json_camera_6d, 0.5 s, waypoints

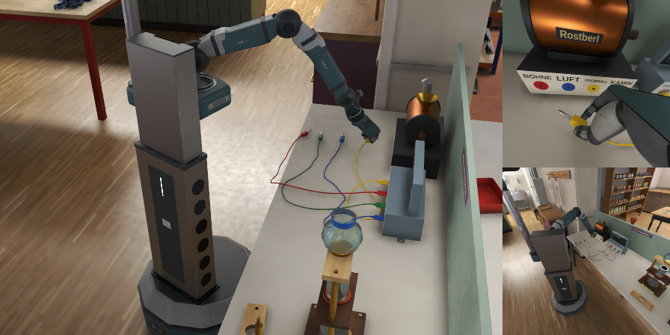R 464 -112 2236, 11 47 88, 74 55 -39, 5, tips 15 32 124, 16 58 126, 6 45 63. Base. Camera 1970, -2 -84 -54
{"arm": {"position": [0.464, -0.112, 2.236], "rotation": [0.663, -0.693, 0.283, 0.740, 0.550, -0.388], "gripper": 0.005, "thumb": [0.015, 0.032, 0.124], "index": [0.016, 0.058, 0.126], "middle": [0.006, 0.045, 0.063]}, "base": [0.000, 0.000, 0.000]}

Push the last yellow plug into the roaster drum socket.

{"arm": {"position": [0.454, -0.106, 2.225], "rotation": [0.853, -0.522, 0.023, 0.485, 0.774, -0.407], "gripper": 0.000, "thumb": [0.016, 0.040, 0.122], "index": [0.017, 0.050, 0.123], "middle": [0.006, 0.045, 0.063]}, "base": [0.000, 0.000, 0.000]}
